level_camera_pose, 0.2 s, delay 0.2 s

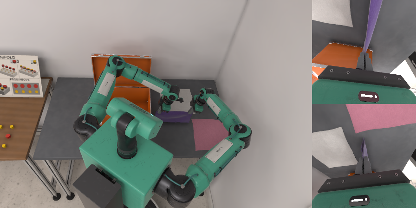R 321 1199 941, -30 95 6, 2 7 -100, 3. L 116 1200 934, -31 95 5, 2 5 -100, 3. Base. Camera 1329, 6 77 64, 100 -8 0
R580800485470595506502507400003 L529800484469595505502505400003 B500500500

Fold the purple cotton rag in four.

R581806476469593518502520402006 L529806474469594517502518402006
